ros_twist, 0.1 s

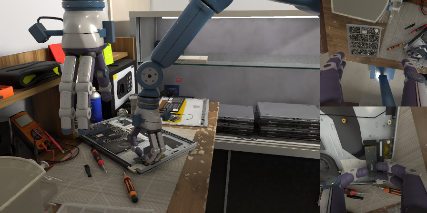R 624 -42 770, 8 10 -99, -77 64 0, 16, tips 0 -20 130, 12 13 131, -12 13 131. L 659 225 1010, 0 0 -100, 0 -100 0, 126, tips 0 75 145, 12 -74 147, -12 -74 147. Camera 508 638 1153, 10 -94 -32, -99 -10 -1

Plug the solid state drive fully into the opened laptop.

right_twist: {linear: {x: -0.008, y: 0.001, z: 0.003}, angular: {x: 0.00, y: 0.00, z: 0.00}}
right_gripper: {position: 0.001}
right_thumb: {thumb_x: 0.000, thumb_y: 0.000, thumb_z: 0.000}
right_index: {index_x: 0.000, index_y: 0.000, index_z: 0.000}
right_middle: {middle_x: 0.000, middle_y: 0.000, middle_z: 0.000}
left_twist: {linear: {x: 0.000, y: 0.000, z: 0.000}, angular: {x: 0.00, y: 0.00, z: 0.00}}
left_gripper: {position: 0.126}
left_thumb: {thumb_x: 0.000, thumb_y: 0.000, thumb_z: 0.000}
left_index: {index_x: 0.000, index_y: 0.000, index_z: 0.000}
left_middle: {middle_x: 0.000, middle_y: 0.000, middle_z: 0.000}
